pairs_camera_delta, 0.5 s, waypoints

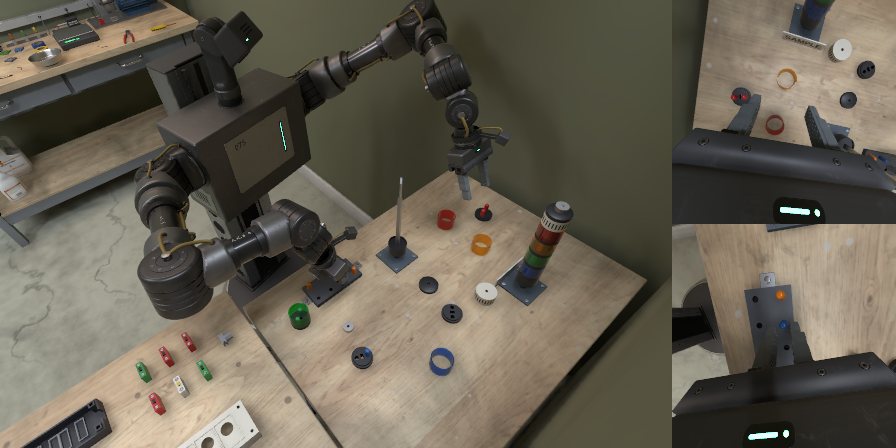R 8 133 985, 30 46 83, 71 48 -52, 20. L 355 -91 970, 32 83 46, -77 51 -39, 62. Base. Camera 862, -8 -67 -73

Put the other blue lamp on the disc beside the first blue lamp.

R: position x=+8 y=+4 z=+14 rotation rx=-0.1 ry=-0.2 rz=+0.3 grip=+1 | L: position x=+0 y=+0 z=+0 | base forward=+0 left=+0 turn_left=+0.0
